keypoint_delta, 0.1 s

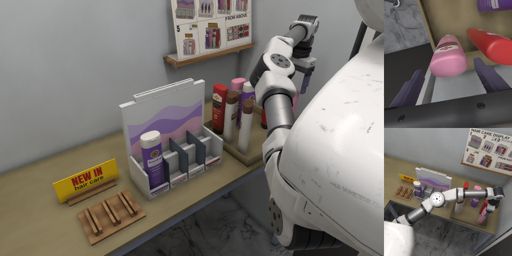R 387 459 954, 0 100 0, -57 0 82, 82. Base. Camera 701, 0 57 82, 100 0 0

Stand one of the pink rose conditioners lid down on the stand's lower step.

R499519501499500499500500500 B500500500
